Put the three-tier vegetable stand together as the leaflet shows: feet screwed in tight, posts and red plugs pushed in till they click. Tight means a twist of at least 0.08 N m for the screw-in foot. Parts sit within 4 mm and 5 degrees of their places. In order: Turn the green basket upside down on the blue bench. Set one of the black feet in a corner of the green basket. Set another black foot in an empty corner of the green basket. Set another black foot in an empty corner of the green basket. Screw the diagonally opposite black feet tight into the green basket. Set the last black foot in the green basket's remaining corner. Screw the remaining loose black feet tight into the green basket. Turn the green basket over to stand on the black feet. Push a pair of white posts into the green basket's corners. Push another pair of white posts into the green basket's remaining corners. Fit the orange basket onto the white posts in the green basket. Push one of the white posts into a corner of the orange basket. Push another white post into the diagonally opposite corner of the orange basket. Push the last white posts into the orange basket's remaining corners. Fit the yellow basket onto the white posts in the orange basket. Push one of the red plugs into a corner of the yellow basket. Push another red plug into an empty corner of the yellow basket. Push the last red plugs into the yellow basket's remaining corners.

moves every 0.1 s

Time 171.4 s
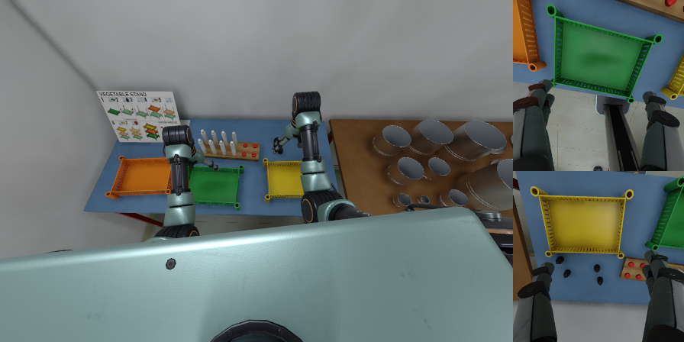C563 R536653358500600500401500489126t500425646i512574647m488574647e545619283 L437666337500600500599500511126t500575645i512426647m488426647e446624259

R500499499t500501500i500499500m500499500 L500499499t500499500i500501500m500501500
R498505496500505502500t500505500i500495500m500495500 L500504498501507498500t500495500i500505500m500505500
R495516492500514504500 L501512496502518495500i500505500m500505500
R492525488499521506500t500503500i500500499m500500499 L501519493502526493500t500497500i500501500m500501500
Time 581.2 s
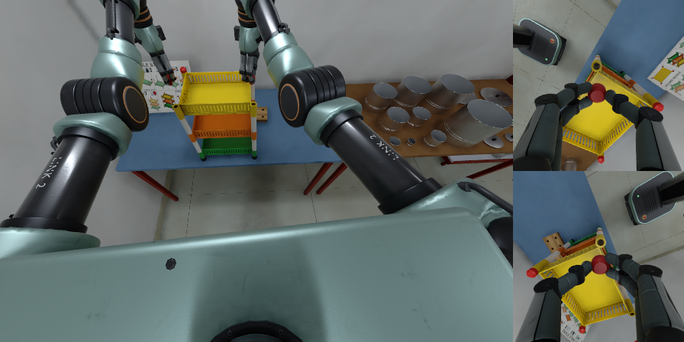C563 R494594391500600500468500405017t500483644i512517646m488517645e524557319 L422594390499600499446500584016t500517644i512483646m488484645e431557313

hold
hold
hold
hold
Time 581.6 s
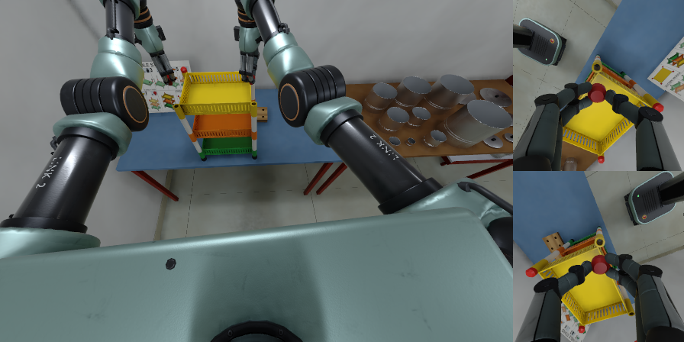C563 R494594391500600500468500405017t500483644i512517646m488517645e524557320 L422594390499600499446500584016t500517644i512483646m488484645e431557314

R502508497 L501508497
R501517496 L501517495
R500525496500499500500 L500525495500499500500
R500527497 L500527496
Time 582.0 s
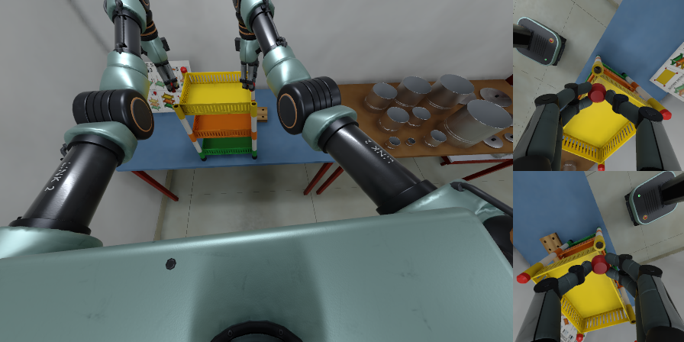C563 R494602391500600500469500405017t500483644i512517646m488517645e524561319 L422602389499600499445500584016t500517644i512483646m488484645e431562313

R501523498 L500523496
R501516498 L501515496
R502509497 L501508496
hold
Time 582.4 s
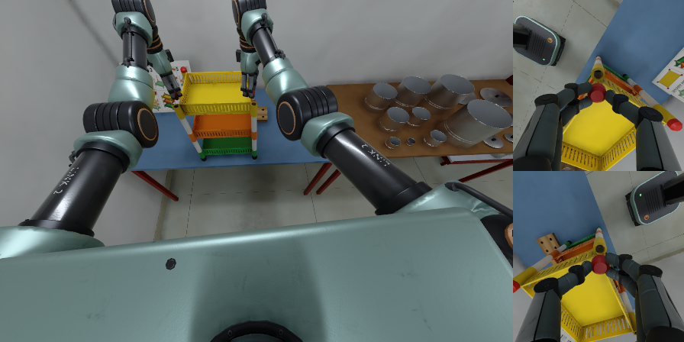C563 R494609391500600500469500405017t500483644i512517646m488517645e524565318 L422609389499600499445500584016t500517644i512483646m488484645e431568311

R502499497 L501500497
hold
hold
hold
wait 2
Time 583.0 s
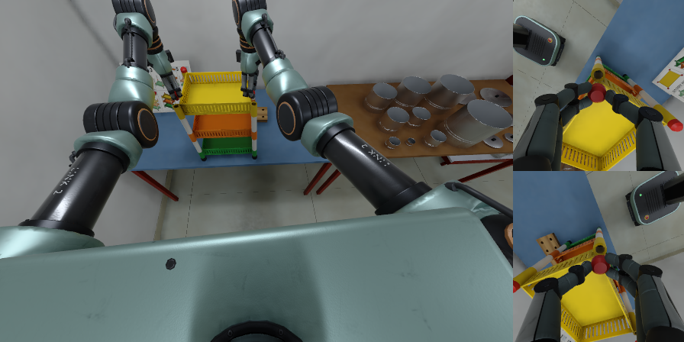C563 R494609391500600500469500405017t500483644i512517646m488517645e524566318 L422609389499600499445500584016t500517644i512483646m488484645e431568311

L501498498
R501499497
hold
hold
hold
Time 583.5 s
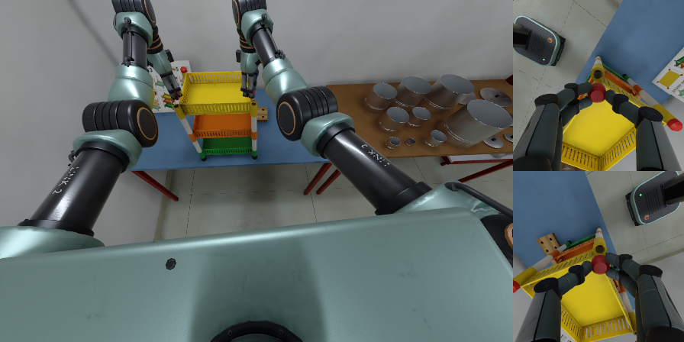C563 R494609391500600500469500405017t500483644i512517646m488517645e524566318 L422609389499600499445500584016t500517644i512483646m488484645e431568312

R505502496499499500500 L495501493
R509505494 L489504489500499500500
R507508495499499500500 L491508492
R503509497 L497509496
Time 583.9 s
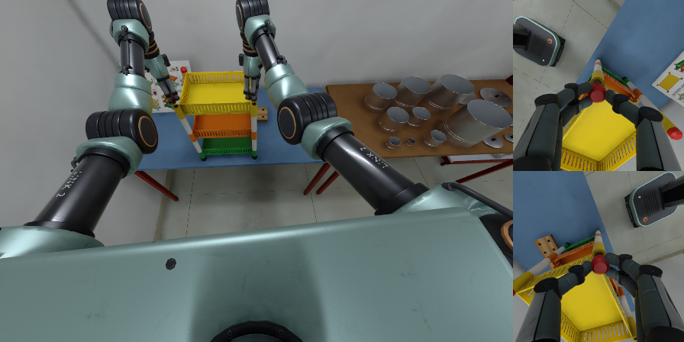C563 R496612390500600498471499404017t500483644i512517646m488517645e525569318 L419612387499600499445500583016t500517644i512483646m488484645e430572310

R501509498 L501509497
R501509497 L501509498
R501507497 L501507498
R501506498 L501505498
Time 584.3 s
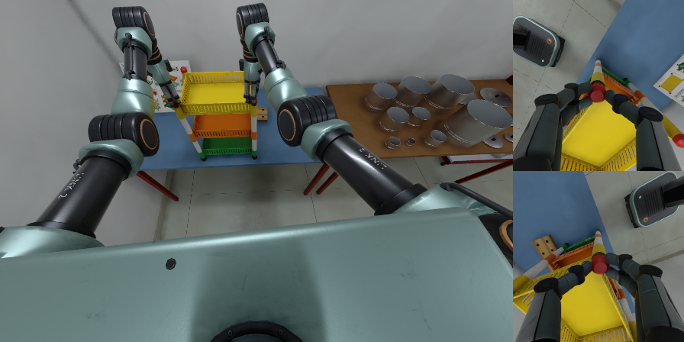C563 R496616390500600498471498404017t500483644i512517646m488517645e525570317 L419616387499600499445500583016t500517644i512483646m488484645e429574310

R501505497t500526486i500476489m500476490 L501505498
R502504497 L501505498
hold
R501503498 L501503498
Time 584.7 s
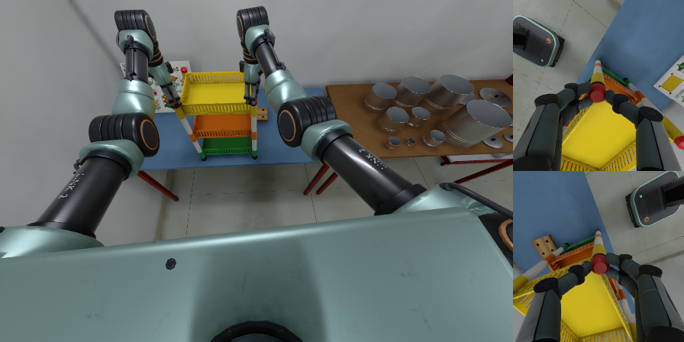C563 R496617391500600499471499404017t500483644i512517645m488517645e525570318 L419617387499600499445500583016t500517644i512483646m488484645e429574310

R501503498
hold
L501503498
L501508498
L501513498
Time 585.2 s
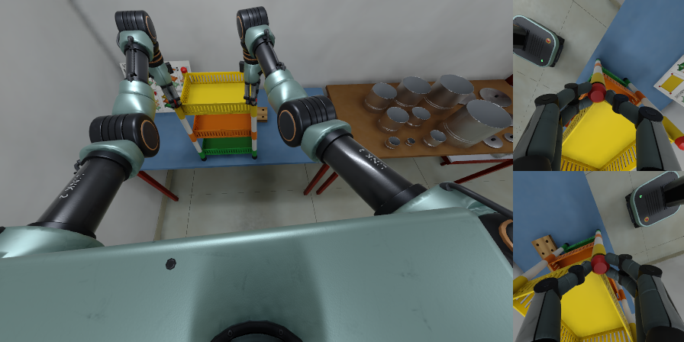C563 R496617391500600499471499404017t500483644i512517646m488517645e525570318 L419618387499600499445500583016t500517644i512483646m488484645e429574310

L501514498
L501515498
L500513498
R501502499 L501510498t500471484i500523490m500521491
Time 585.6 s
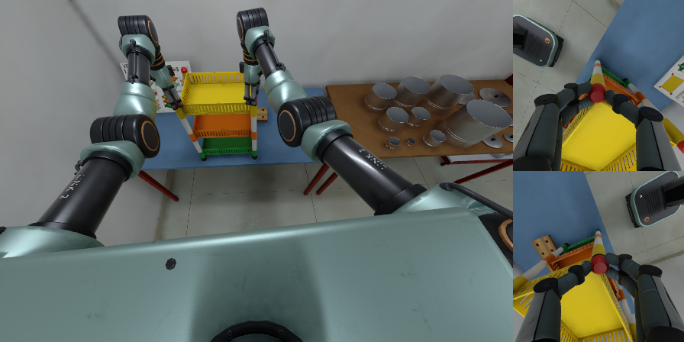C563 R496617391500600499471499404017t500483644i512516645m488517645e525570319 L418619388498600500445499583016t500517644i512483645m488485645e429575311

R501506500 L501504498
R501511500 L501498498
R501514499 L501497498
R502515498
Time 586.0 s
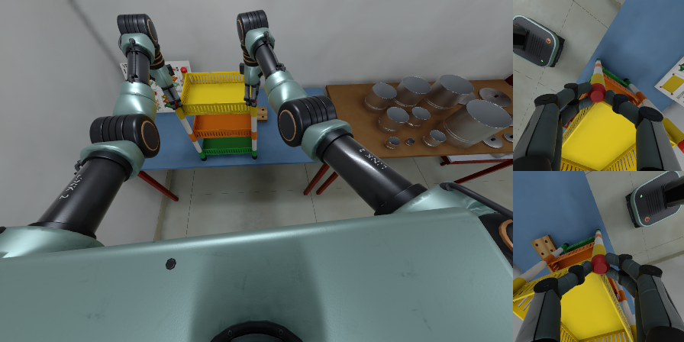C563 R496619391500600499471499404016t500484644i512517645m488517645e525570318 L419619387499600499445500583016t500517644i512483646m488484645e430575310

R502512498t500527485i500477490m500478490
R502510498
R501504498
R501497498
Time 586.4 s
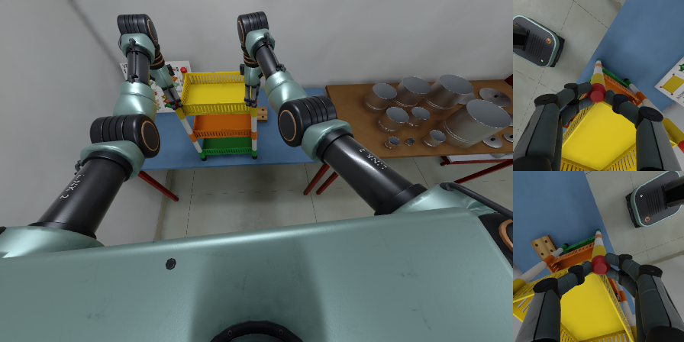C563 R496619391500600499471499404016t500483644i512517645m488517645e525570319 L419619387499600499445500583016t500517644i512483646m488484645e429575311

R501494498 L501495500
R501492497 L501492498
R502492496 L501492497
R502495496
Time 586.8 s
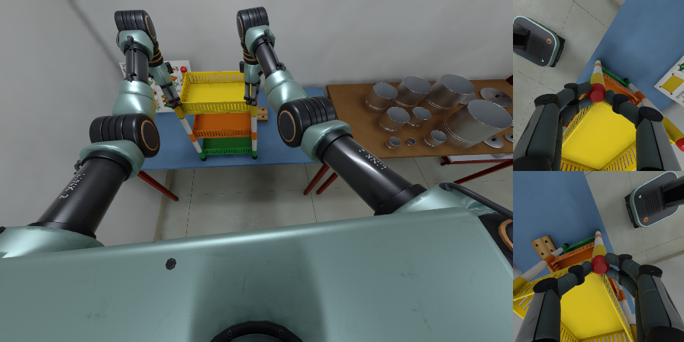C563 R496617390500600498471498404016t500483644i512517645m488517645e525571317 L419617387499600498445501583016t500517644i512483646m488484645e430574309

hold
hold
R501500498 L501500497
R501502497 L501502497
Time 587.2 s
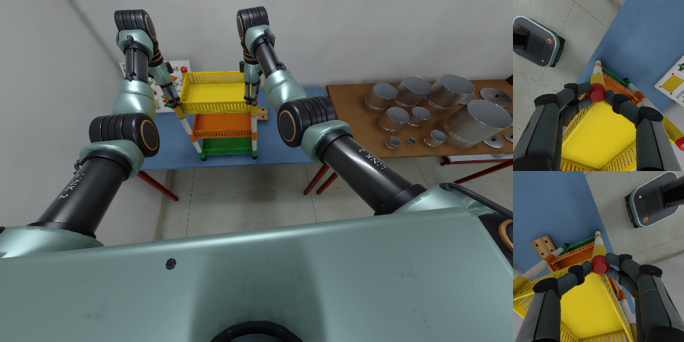C563 R496617390500600498471498404016t500483644i512517645m488517645e525570317 L419617387499600498445501583016t500517644i512483646m488484645e430574309

R502503497 L501503497
R501503497t500521490i500483493m500483493 L501503498t500478489i500519493m500517493
Rt500507497i500494498m500494498 Lt500492497i500507498m500506498
Rt500499500i500501500m500501500 Lt500501500i500499500m500499500
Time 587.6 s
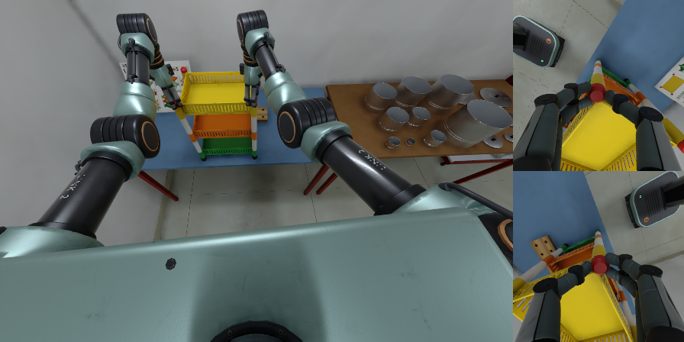C563 R496619390500600498470498404018t500482644i512517646m488518645e525571317 L419619387499600499445500583018t500518644i512482646m488483646e430575309

Rt500498500i500502500m500502500 Lt500502500i500498500m500498500
Rt500497500i500503500m500503500 Lt500503500i500497500m500497500
Rt500497500i500503500m500503500 Lt500504500i500497500m500497500
Rt500492501i500508500m500508500 Lt500508501i500492500m500491501
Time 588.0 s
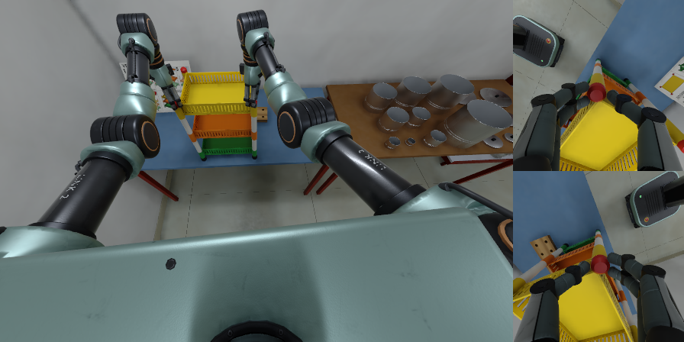C563 R496619390500600498471499404024t500479644i512521646m488521646e525571317 L419618387499600499445500583024t500521645i512479646m488480646e430575309

Ri500508500 Lt500508501
R502499498t500494501i500506501m500505501 Li500495500
hold
R502492497 L501492497
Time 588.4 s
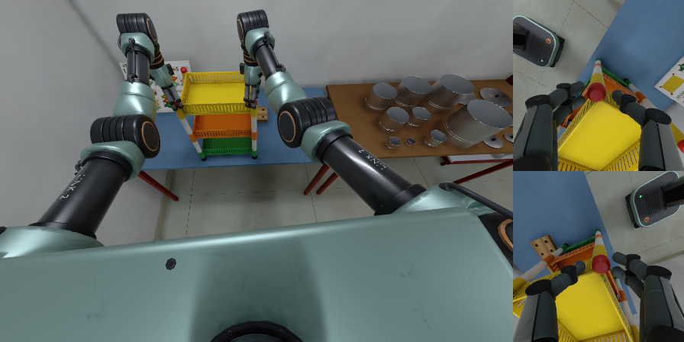C563 R496618390500600498471498404039t500472645i512528647m488528646e525571317 L419618387499600499445500583039t500528645i512472646m488473647e430575309

R501482497t500498500i500501500m500501500 L500482497t500501500m500499500
R501471497t500490500i500509500m500509500 L493473497t500509500i500491500m500491500
R501462497t500484500i500515500m500515500 L481468495t500515500i500485500m500484500
R501458497i500513500 L471467495m500486500
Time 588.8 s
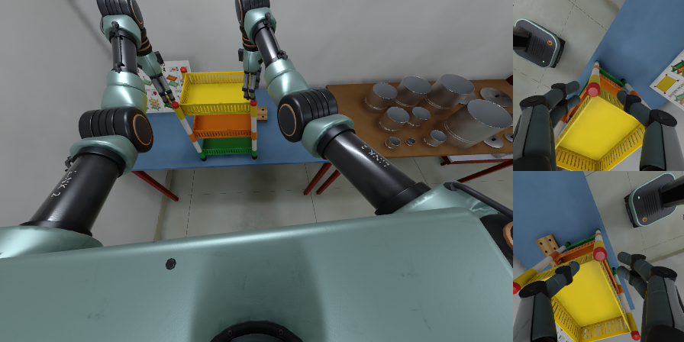C563 R496608390500600498471499404054t500464645i512535647m488535647e524567318 L415609386499600499445500583053t500536646i512465647m488466647e427571310

R501457497 L466467494t500508500
R501465497 L466470493
R502475498 L466472494
R502485498 L473477495
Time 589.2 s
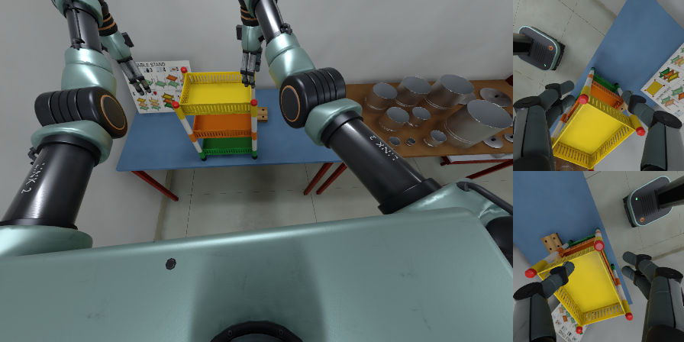C563 R496592390500600498471499404070t500456645i512543647m488542647e525558320 L398594385499600499445501583069t500543646i512457646m488457647e419560311

R502493498 L483483495
L491489496
R503499497 L496494497
hold
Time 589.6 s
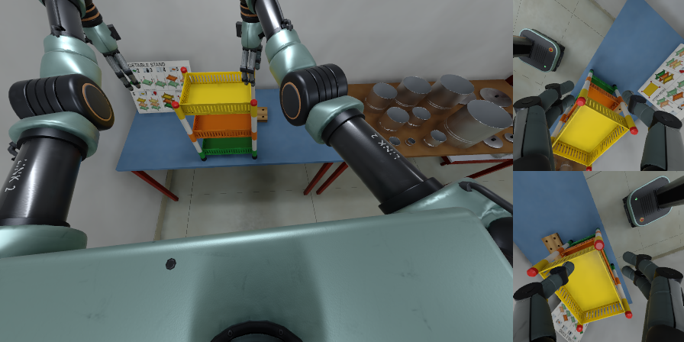C563 R496591390500600498471499404070t500456645i512543647m488542647e525556320 L394591384499600499445501583069t500544646i512457646m488457647e416555311

hold
hold
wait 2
L503500496
hold
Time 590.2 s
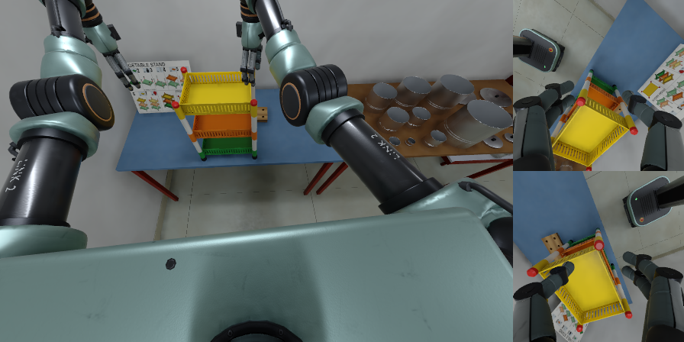C563 R496591390500600498471499404070t500456645i512543647m488542647e525557320 L394591384499600499445500583069t500544646i512457646m488457647e416555311

L502499497
hold
hold
hold
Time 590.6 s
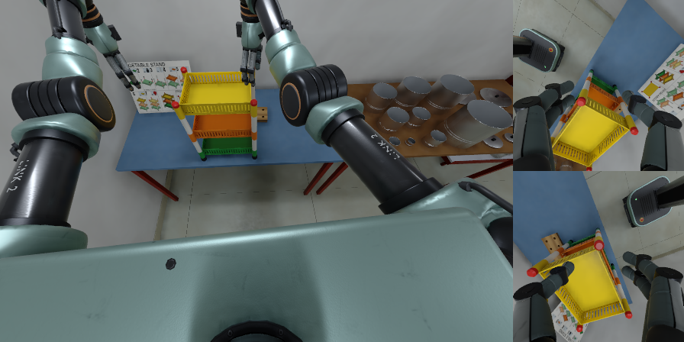C563 R496591390500600498471499404070t500456645i512543647m488542647e525557320 L394591384499600499445500583069t500544646i512457646m488457647e416556311

hold
hold
hold
hold
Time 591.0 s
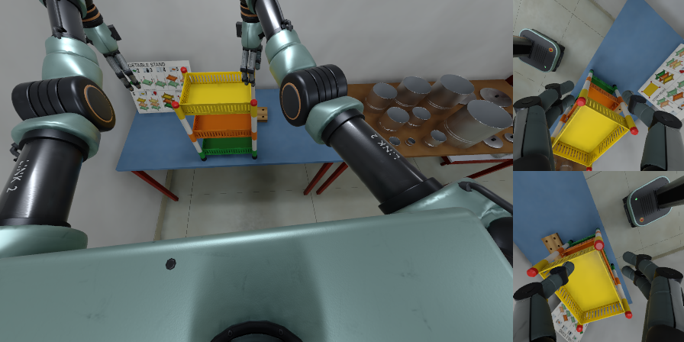C563 R496591390500600498471499404070t500456645i512543647m488542647e525557320 L394591384499600499445500583069t500544646i512457646m488457647e416555311

hold
hold
hold
hold
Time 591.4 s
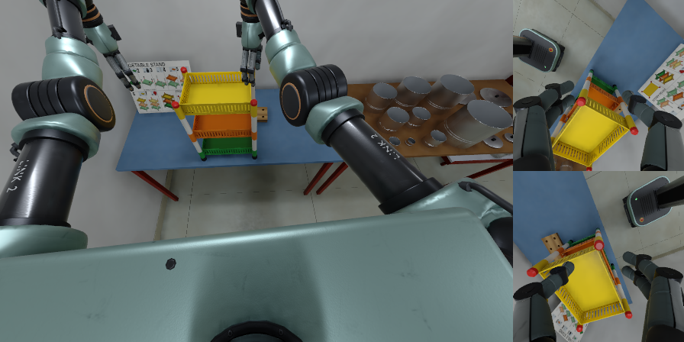C563 R496591390500600498471499404070t500456645i512543647m488542647e525557320 L394591384499600499445500583069t500544646i512457646m488457647e416555311

done
